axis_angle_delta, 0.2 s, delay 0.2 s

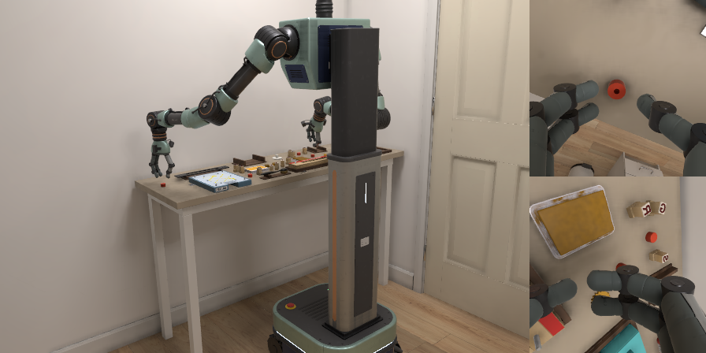R 441 -271 108, 57 -16 -81, 78 -22 59, 12, tips 0 -43 132, 12 -14 124, -12 -14 124. L 521 499 55, 0 0 -100, -92 -40 0, 34, tips 0 26 145, 12 -25 146, -12 -25 147. Base. Camera -1306 1273 539, 79 -56 -26, -59 -81 -3

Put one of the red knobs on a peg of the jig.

right position: 0.0 0.0 0.0; gripper: 1.1; thumb: 0.0 0.0 0.0; index: 0.0 0.0 0.0; middle: 0.0 -0.1 0.0
left position: 0.0 0.0 -2.5; rotation: 0.74 -0.67 0.11 0.1; gripper: 3.4; thumb: 0.0 0.0 0.0; index: 0.0 0.1 0.0; middle: 0.0 0.1 0.0
